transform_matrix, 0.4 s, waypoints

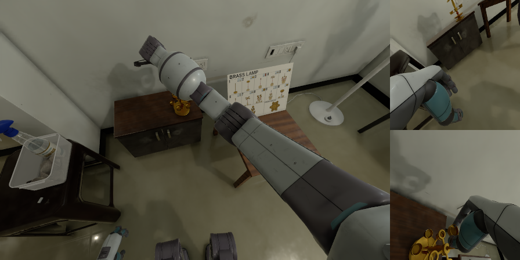R 951 30 661, -4 -26 -96, 98 -18 0, 15, tips 21 33 153, 23 81 155, 9 56 78. L 200 339 336, -1 0 -100, -100 0 1, 45, tips 21 -25 153, 30 -91 154, 6 -91 154. Base. Head -7 58. Camera 246 -8 1214, 52 -6 -85, -12 -99 0
right matrix: 0.177 0.983 -0.045 0.951 0.947 -0.182 -0.265 0.030 -0.269 0.005 -0.963 0.661; gripper: 0.015; thumb: 0.021 0.033 0.153; index: 0.023 0.081 0.155; middle: 0.009 0.056 0.078
left matrix: 0.000 -1.000 -0.008 0.200 -1.000 0.000 0.000 0.339 0.000 0.008 -1.000 0.336; gripper: 0.045; thumb: 0.021 -0.025 0.153; index: 0.030 -0.091 0.154; middle: 0.006 -0.091 0.154
base: 0.000 0.000 0.000
head: -0.122 1.014

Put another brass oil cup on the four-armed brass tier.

right matrix: 0.182 0.983 -0.024 0.952 0.949 -0.182 -0.257 0.026 -0.257 0.024 -0.966 0.642; gripper: 0.000; thumb: 0.022 0.044 0.150; index: 0.025 0.069 0.153
left gripper: 0.046
head: -0.119 1.014
